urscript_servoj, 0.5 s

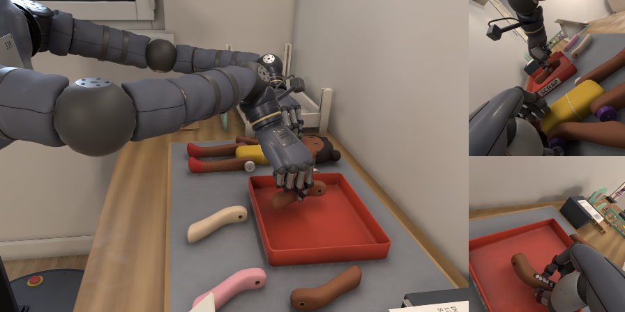R joints 86 17 -91 70 50 -94 111, 678 -129 830, 8 6 -100, 57 -82 0, 6, tips 18 32 124, 18 61 126, 7 45 63, -10 43 56, -22 41 51. L joints 70 26 -64 47 122 -68 -78, 676 113 822, 8 -36 -93, -13 92 -37, 55, tips 15 -12 124, 21 -82 126, 4 -82 125, -13 -82 121, -27 -85 109. Torso joints 569. Base. Camera 551 -733 1217, 2 89 -46, 100 -1 2
servoj([1.4937, 0.2893, -1.5922, 1.2202, 0.8806, -1.6369, 1.9330]) # right
rq_move(240) # right
set_thumb([0.018, 0.032, 0.124]) # right
set_index([0.018, 0.061, 0.126]) # right
set_middle([0.007, 0.045, 0.063]) # right
set_ring([-0.010, 0.043, 0.056]) # right
set_little([-0.022, 0.041, 0.051]) # right
servoj([1.2232, 0.4525, -1.1137, 0.8118, 2.1215, -1.1784, -1.3576]) # left
rq_move(108) # left
set_thumb([0.015, -0.012, 0.124]) # left
set_index([0.021, -0.082, 0.126]) # left
set_middle([0.004, -0.082, 0.125]) # left
set_ring([-0.013, -0.082, 0.121]) # left
set_little([-0.027, -0.085, 0.109]) # left
set_torso([0.569])
set_base([0.000, 0.000, 0.0000])

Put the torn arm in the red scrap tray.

servoj([1.4683, 0.2869, -1.5977, 1.2054, 0.8627, -1.6129, 1.9388]) # right
rq_move(255) # right
set_thumb([0.020, 0.051, 0.118]) # right
set_index([0.019, 0.042, 0.119]) # right
set_ring([-0.010, 0.042, 0.057]) # right
servoj([1.2235, 0.4464, -1.1217, 0.7998, 2.1128, -1.1805, -1.3588]) # left
rq_move(113) # left
set_index([0.022, -0.079, 0.126]) # left
set_middle([0.004, -0.081, 0.126]) # left
set_ring([-0.012, -0.082, 0.121]) # left
set_little([-0.028, -0.085, 0.110]) # left
set_base([0.000, 0.000, 0.0006])
